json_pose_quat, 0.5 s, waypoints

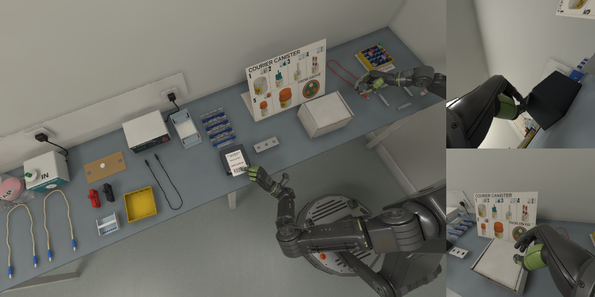R 564 -93 231, -2 69 -72, 100 2 -1, 10, tips 15 34 124, 24 60 125, 6 59 125, -10 40 66, -21 39 59. L 465 505 77, 62 73 -28, -43 2 -90, 0, tips 15 -40 124, 16 -53 126, 6 -43 70, -10 -40 62, -21 -39 56. Base. Camera 174 678 1183, 36 -11 -93, -38 -92 -4
{"right": {"position": [0.564, -0.093, 0.231], "rotation": [0.271, -0.650, -0.661, -0.258], "gripper": 0.010, "thumb": [0.015, 0.034, 0.124], "index": [0.024, 0.060, 0.125], "middle": [0.006, 0.059, 0.125], "ring": [-0.010, 0.040, 0.066], "little": [-0.021, 0.039, 0.059]}, "left": {"position": [0.465, 0.505, 0.077], "rotation": [0.591, -0.691, 0.401, -0.108], "gripper": 0.000, "thumb": [0.015, -0.040, 0.124], "index": [0.016, -0.053, 0.126], "middle": [0.006, -0.043, 0.070], "ring": [-0.010, -0.040, 0.062], "little": [-0.021, -0.039, 0.056]}, "base": [0.000, 0.000, 0.000]}

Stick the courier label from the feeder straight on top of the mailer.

{"right": {"position": [0.565, -0.093, 0.231], "index": [0.024, 0.059, 0.125], "little": [-0.021, 0.039, 0.060]}, "left": {"position": [0.469, 0.505, 0.101], "rotation": [0.591, -0.692, 0.401, -0.107], "thumb": [0.016, -0.048, 0.121], "index": [0.018, -0.044, 0.122], "middle": [0.006, -0.043, 0.064], "ring": [-0.010, -0.040, 0.058], "little": [-0.021, -0.040, 0.052]}}
